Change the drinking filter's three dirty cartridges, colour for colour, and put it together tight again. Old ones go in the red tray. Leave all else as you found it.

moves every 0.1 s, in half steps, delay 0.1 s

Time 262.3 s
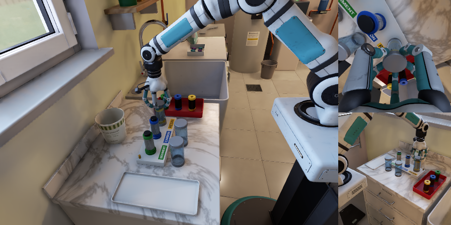C536 R480622438500600500517500599050t500467645i531488646m521527646r482528646l469491645e563512402

R502496500500514500500i460518471m471467471r524462469l540508473
R502496500500516500500
R502496500498516500500i460520471r522461470l540506474
R502498500500500500500i460521471m468469472r520460470l540505474
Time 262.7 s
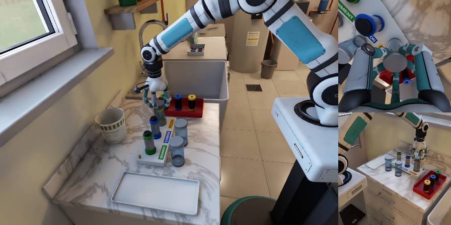C536 R480622438500600500525500597050t500467645i531486646m523525646r485529646l469493645e563512402

hold
Ri460523470l540504474
Rm468469471
hold
Rt500530484i460521471m469469472r521462471l539506475
Rt500515494i479510490m484483490r511479490l520503491
R502500500t500499500i499500500m500499500r500499500l501500500
Ri500500501m500500501r499500500l500499500
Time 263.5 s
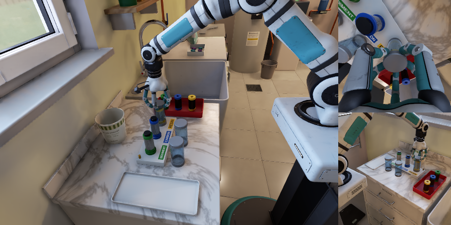C536 R480622438500600500522500598050t500467646i532487646m523526646r484528646l469492645e563512402

Ri500501500m499501500r499500500l500499500
Rt500500499i500501500m499501500l500500499
Rt500499499i501501499m500501499r499500499l500499499
R502498500t500495500i505500500m502504500r496503500l496497500
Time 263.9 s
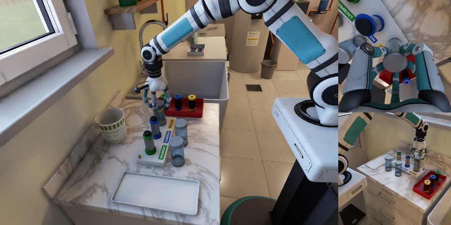C536 R480622438500600500523500597055t500465646i533486647m524527647r483530647l467492646e563512402

R502494500t500490501i510499500m504509500r491508500l490494501
R504484500t500488501i512499500m504510500r489509500l487493501
R504472500t500492501i508499500r492506500l491496501
R508458494500490500500i504500500
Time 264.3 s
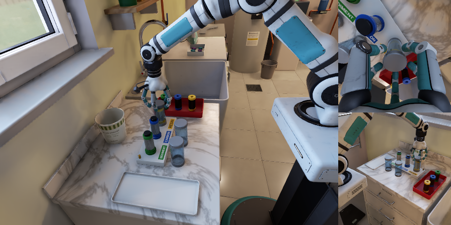C536 R480621438500600500524500597072t500456646i541485647m527534646r476536646l459487646e563512401

R514446486500472500500
R524448476500450500500
R532460464498430500500
R538480456498414500500
